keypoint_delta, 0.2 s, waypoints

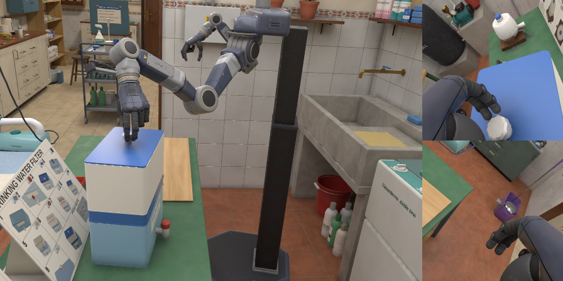R -80 340 2028, 0 100 0, -98 0 -18, 53, tips 15 13 124, 24 81 126, 7 81 125, -10 40 66, -21 39 59. L -211 387 995, -1 100 0, -40 0 92, 35, tips 15 -22 124, 24 -72 125, 6 -71 125, -10 -40 65, -22 -39 60. Base. Camera 740, 2 37 93, 100 -6 0

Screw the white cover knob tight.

R500500500496500499504500501t500500500i501500500m500500500r500500500l500500500 L500500500503500494501500510t501493499i500504499m500503499r500500499l500500499 B500500500
